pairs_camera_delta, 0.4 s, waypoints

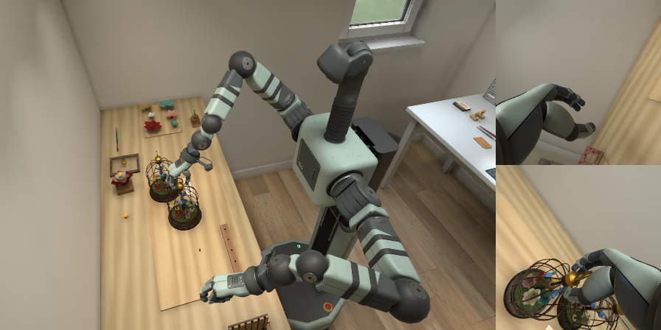R -248 71 1182, -3 70 72, -93 25 -28, 31, tips 13 18 105, 20 61 105, 5 61 105, -9 34 56. L -83 334 804, -42 73 53, 90 29 31, 32, tips 12 -17 104, 20 -62 105, 6 -62 105, -8 -33 55. Base. Camera 1113, 4 -70 -71

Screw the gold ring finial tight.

R: position x=-3 y=-2 z=+1 rotation rx=+1.6 ry=-35.1 rz=-35.6 thumb thumb_x=+0 thumb_y=+0 thumb_z=+0 index index_x=+0 index_y=+0 index_z=+0 middle middle_x=+0 middle_y=+0 middle_z=+0 ring ring_x=+0 ring_y=+0 ring_z=+0 | L: position x=+0 y=+0 z=+0 grip=+1 thumb thumb_x=+0 thumb_y=+0 thumb_z=+0 index index_x=+0 index_y=+0 index_z=+0 middle middle_x=+0 middle_y=+0 middle_z=+0 ring ring_x=+0 ring_y=+0 ring_z=+0 | base forward=+0 left=+0 turn_left=+0.0
